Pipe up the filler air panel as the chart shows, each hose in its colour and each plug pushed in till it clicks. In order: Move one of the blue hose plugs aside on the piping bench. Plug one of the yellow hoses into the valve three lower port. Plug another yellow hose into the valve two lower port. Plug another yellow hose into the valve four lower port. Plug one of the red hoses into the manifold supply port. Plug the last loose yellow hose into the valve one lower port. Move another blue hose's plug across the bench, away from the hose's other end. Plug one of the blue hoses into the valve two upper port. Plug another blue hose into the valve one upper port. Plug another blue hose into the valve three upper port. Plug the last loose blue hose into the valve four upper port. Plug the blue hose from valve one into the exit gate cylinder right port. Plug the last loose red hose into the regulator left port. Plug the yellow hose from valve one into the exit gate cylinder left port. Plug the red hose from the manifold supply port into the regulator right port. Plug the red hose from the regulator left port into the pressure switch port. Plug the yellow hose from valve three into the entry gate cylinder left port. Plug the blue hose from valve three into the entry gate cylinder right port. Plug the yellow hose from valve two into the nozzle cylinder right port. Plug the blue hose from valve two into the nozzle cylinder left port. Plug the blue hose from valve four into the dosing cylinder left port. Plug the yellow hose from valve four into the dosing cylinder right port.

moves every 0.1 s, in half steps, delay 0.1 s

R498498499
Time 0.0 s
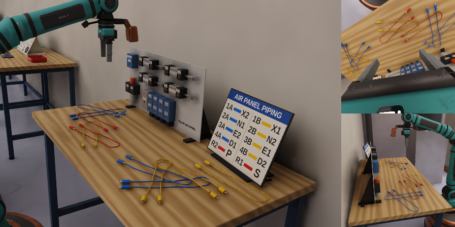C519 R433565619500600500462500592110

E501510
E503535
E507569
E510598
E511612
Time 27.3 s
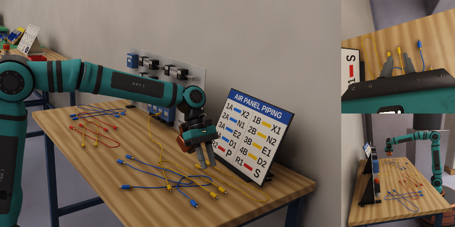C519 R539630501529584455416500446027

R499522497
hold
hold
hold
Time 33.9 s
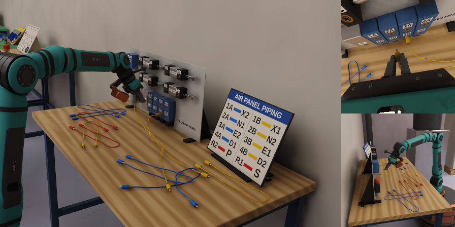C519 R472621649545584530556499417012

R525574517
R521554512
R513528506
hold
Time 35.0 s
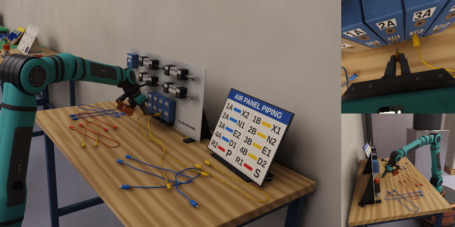C519 R477637655545584531557500418012

hold
hold
R504490501501500498500
R509484504502500497500
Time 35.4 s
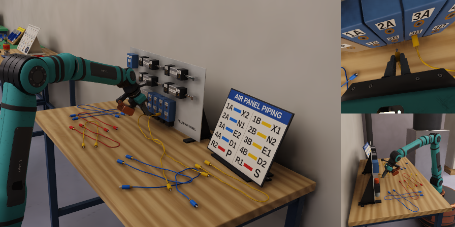C519 R477637654545584531557500418012

R513484506
R513488506
R511492505
R509492504
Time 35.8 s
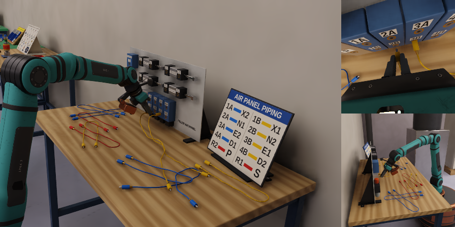C519 R479636656546583532557500418012

R509494504
R509496504
R509498504
R508498506
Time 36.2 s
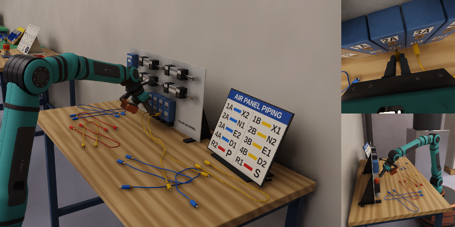C519 R481635657546583532557500418012

R510498507
R511498508
R513500509
R515500510
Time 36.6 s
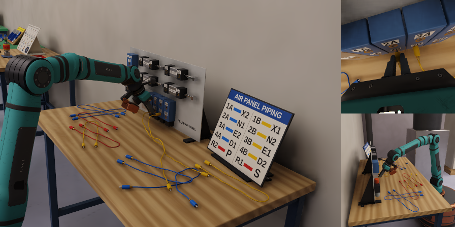C519 R482635658545584531557500418012

hold
hold
R502498501
R495496497
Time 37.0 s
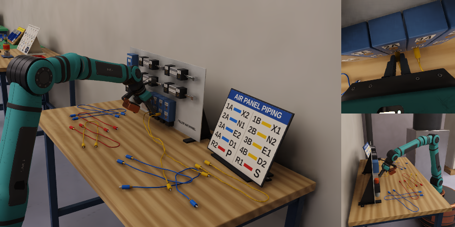C519 R483635659545584531557500418012

hold
R496496495
hold
hold
R498496496500500500516
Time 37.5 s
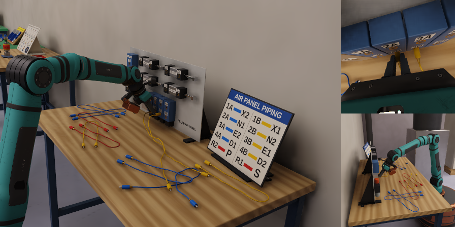C519 R483635658546583532557500418012

hold
hold
hold
R492488494
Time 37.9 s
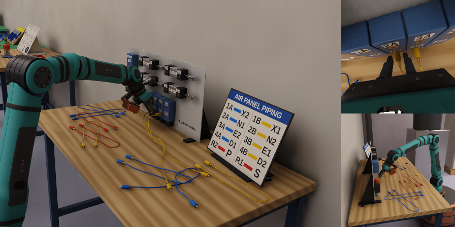C519 R483635658546583532557500418028

R480474486
R463456472
R447446458
R442448447500508500500
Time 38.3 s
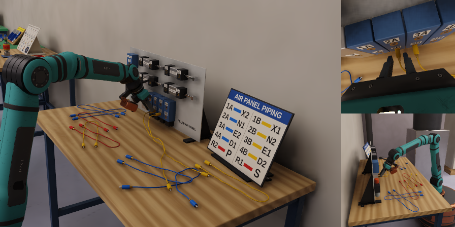C519 R480632656546583532557500418028

R451460441499520502500
R470478434497538505500
R487488423497556508500
R498496412497570510500
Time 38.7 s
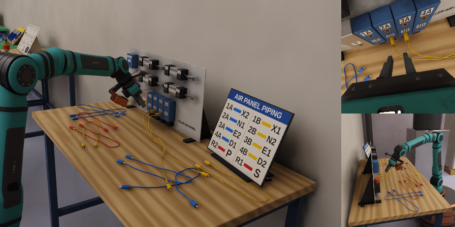C519 R471624646548584526548500412028

R501498405498578510500
R501498402497580512500
R502498401498582512500
R501498400500584512500
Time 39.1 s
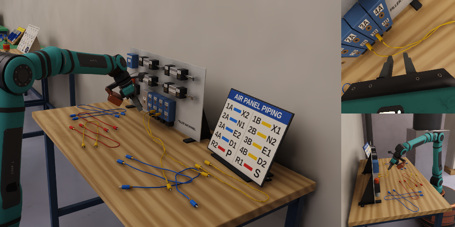C519 R471624630549587502503501400028

R502500397503584510500
R501500399504584509500
R502500400504584509500
R506500403505584509500
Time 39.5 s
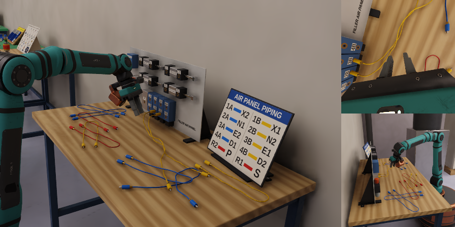C519 R471624612538590481452501412028

R512500405506586508500
R514498405506586506500
R520498409505588504500
R527498414503588502500
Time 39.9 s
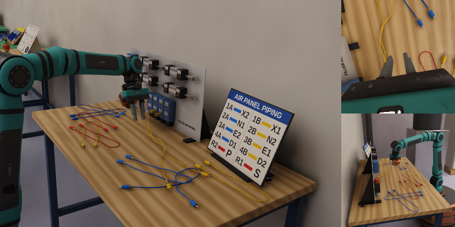C519 R473625594519593468413501450028

R534498416502588501500
R538498421502586500500
R541500424500588500500
R549500428498588500500
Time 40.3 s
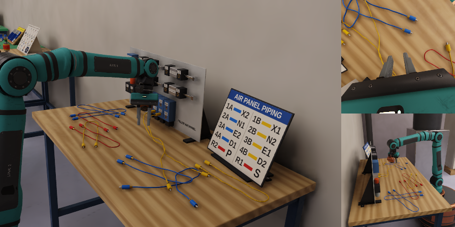C519 R479625579499594465400500505028

R554500431496588501500
R560498436496586501500
R563498440496586505500
R568498444495586506500
